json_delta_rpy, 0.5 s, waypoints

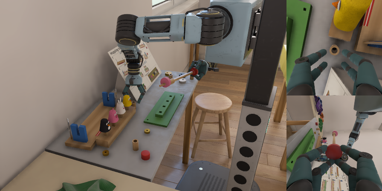R 233 -115 147, 12 98 13, 0 -14 99, 28, tips 19 -23 130, 19 21 129, -19 5 130, -19 -4 131. L 448 137 41, -9 19 -98, 91 42 0, 36, tips 18 26 131, 19 -26 131, -19 -26 131, -19 26 131. Base. Camera -159 1012 631, 47 -75 -47, -85 -52 -3

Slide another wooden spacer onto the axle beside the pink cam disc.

{"right": {"position": {"x": -0.2, "y": 0.0, "z": 0.2}, "rotation": {"roll": 0.2, "pitch": 0.0, "yaw": 0.0}, "grip": 0.11, "thumb": {"thumb_x": -1.0, "thumb_y": 32.5, "thumb_z": -14.4}, "index": {"index_x": 5.0, "index_y": -48.0, "index_z": -40.0}, "middle": {"middle_x": 0.0, "middle_y": -42.7, "middle_z": -43.8}, "ring": {"ring_x": 0.0, "ring_y": 44.2, "ring_z": -47.1}}, "left": {"position": {"x": -1.4, "y": 3.8, "z": -16.5}, "rotation": {"roll": 0.0, "pitch": -0.2, "yaw": 0.0}, "grip": 0.15, "thumb": {"thumb_x": 0.0, "thumb_y": -10.2, "thumb_z": 0.1}, "index": {"index_x": 0.0, "index_y": 10.2, "index_z": 0.1}, "middle": {"middle_x": 0.0, "middle_y": 8.0, "middle_z": 0.0}, "ring": {"ring_x": 0.0, "ring_y": -9.7, "ring_z": 0.0}}, "base": {"forward": -0.2, "left": 0.2, "turn_left": 0.0}}
